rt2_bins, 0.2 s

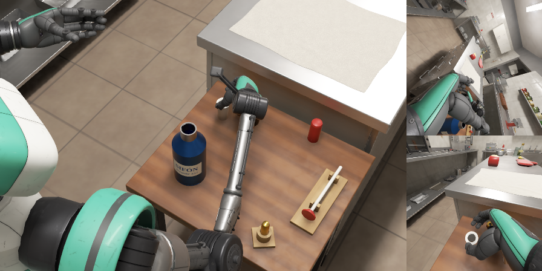R 643 -214 78, 13 54 -83, 97 -24 0, 44, tips 16 21 123, 24 79 125, 6 80 125, -10 40 65, -21 39 59. L 487 44 383, 3 -100 7, -95 -1 30, 96, tips 15 12 123, 21 -106 124, 4 -106 125, -13 -107 122, -28 -104 102. Camera -235 -449 1135, 57 19 -80, 31 -95 0

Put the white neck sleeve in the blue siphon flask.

0 128 128 119 128 128 128 136 128 127 128 128 126 128 128 126 128 129 128 128 128 128 128 128 128 128 128 128 128 0 128 128 128 128 128 128 128 128 128 128 128 128 128 128 128
